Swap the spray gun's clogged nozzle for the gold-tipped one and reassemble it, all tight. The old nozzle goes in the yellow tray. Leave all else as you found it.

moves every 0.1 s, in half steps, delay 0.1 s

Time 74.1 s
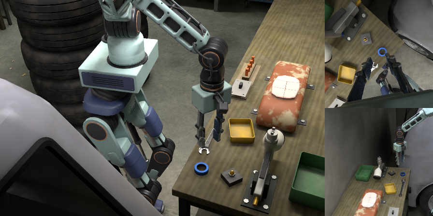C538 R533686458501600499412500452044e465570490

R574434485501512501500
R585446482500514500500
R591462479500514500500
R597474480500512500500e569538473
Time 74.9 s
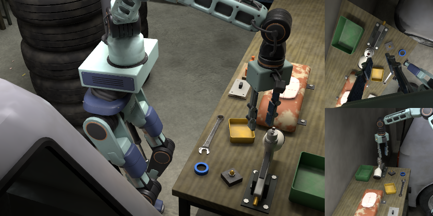C538 R570670451499600500405499470044e492582484

R520500495
hold
hold
hold
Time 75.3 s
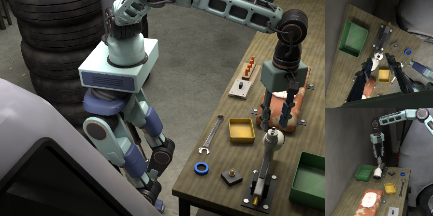C538 R574670450500600500403500474044e494584485

hold
R501508499
R501520499
R501530499
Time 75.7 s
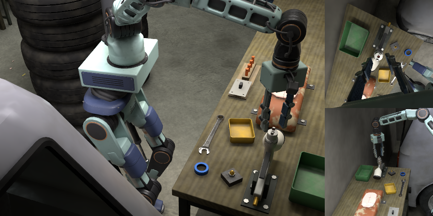C538 R574671450500600500403500474044e495584484

R501532499
R500526500
R500520500
hold
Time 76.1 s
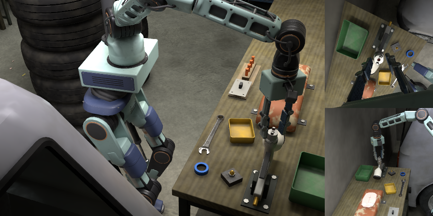C538 R574677450500600500403500474044e495586483

hold
R500500500500500500460
R500500500500500500460
R500500500500500500460
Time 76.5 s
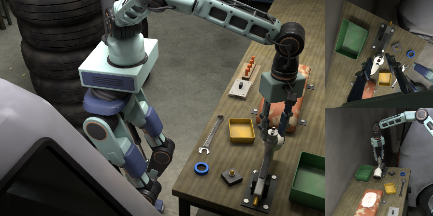C538 R574678450500600500403500474042e495586483

R500500500500500500463
hold
hold
hold
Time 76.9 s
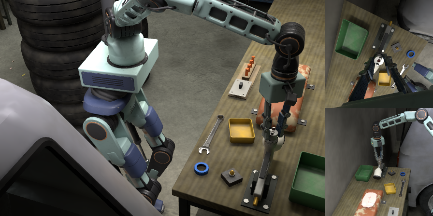C538 R574678450500600500403500474028e495586483

hold
R500484500
R499464501500502500500
R491444508500506500500
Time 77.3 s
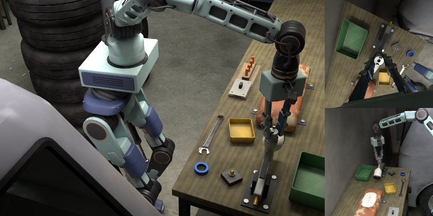C538 R574675450500600500403500474028e495585484

R480436519500508500500
R458456543500510500500e453450526
R436488564500512500500
R428514572501512501500
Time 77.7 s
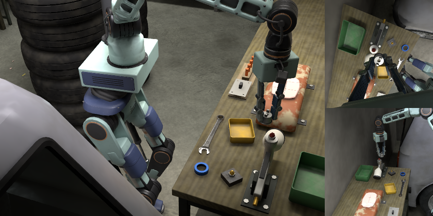C538 R565666458500600499402500482028e485574490

R429526571503510500500
R436548564503510500500
R445566552501512501500
R464584535501512501500
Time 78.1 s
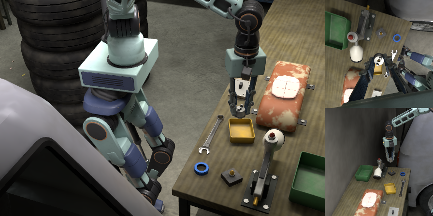C538 R551676472500600499400500490028e477565497

R478596521501512501500
R491602508500510500500
R497604503500510500500
R500602500500510500500
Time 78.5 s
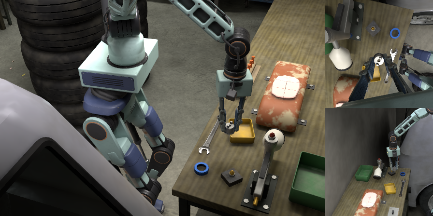C538 R548698475499600500400499499028e483572491

R501598499499510499500e535548464
R500590500499512499500
R500572500499512499500
R500546500
